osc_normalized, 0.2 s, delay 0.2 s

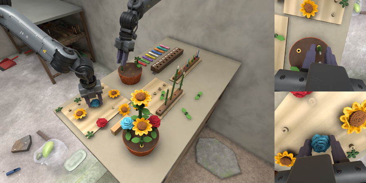R 192 -199 33, 0 -1 -100, 0 -100 1, 46. L 42 -17 133, 17 -30 -94, -87 -50 0, 24. Base. Camera 723 -150 601, -67 22 -71, 32 95 -2

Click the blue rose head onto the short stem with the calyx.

[0.000, 0.000, 0.000, 0.000, 0.000, 0.000, 0.20, -0.003, 0.001, 0.174, 0.000, 0.000, 0.000, 0.48, 0.000, 0.000, 0.000]
